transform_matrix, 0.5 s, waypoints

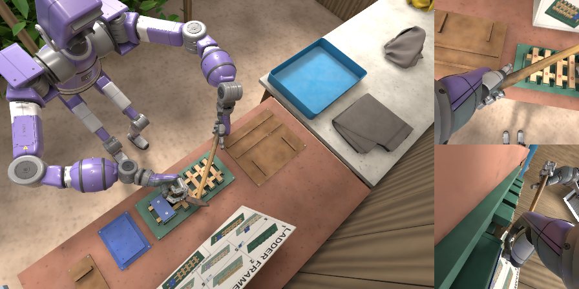R 734 -114 865, 96 -22 -15, 23 97 5, 0, tips 17 40 106, 20 51 108, 7 44 68, -10 42 60. L 626 141 875, -45 -56 -70, -72 -24 65, 0, tips 65 -97 78, 22 -39 63, 6 -41 52, -12 -40 47. Base. Camera 902 -226 1770, -23 37 -90, 75 65 8
right matrix: -0.138 0.232 0.963 0.734 0.079 0.972 -0.223 -0.114 -0.987 0.045 -0.153 0.865; gripper: 0.000; thumb: 0.017 0.040 0.106; index: 0.020 0.051 0.108; middle: 0.007 0.044 0.068; ring: -0.010 0.042 0.060
left matrix: 0.536 -0.716 -0.448 0.626 -0.792 -0.243 -0.559 0.141 0.291 0.655 -0.697 0.875; gripper: 0.000; thumb: 0.065 -0.097 0.078; index: 0.022 -0.039 0.063; middle: 0.006 -0.041 0.052; ring: -0.012 -0.040 0.047
base: 0.000 0.000 0.000

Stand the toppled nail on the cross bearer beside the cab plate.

right matrix: -0.139 0.232 0.963 0.733 0.079 0.972 -0.223 -0.113 -0.987 0.045 -0.153 0.853; thumb: 0.018 0.043 0.105; index: 0.020 0.048 0.106; middle: 0.007 0.044 0.067
left matrix: 0.533 -0.723 -0.439 0.627 -0.790 -0.241 -0.564 0.141 0.302 0.648 -0.700 0.876; thumb: 0.064 -0.095 0.079; index: 0.022 -0.039 0.058; middle: 0.005 -0.045 0.052; ring: -0.013 -0.041 0.047
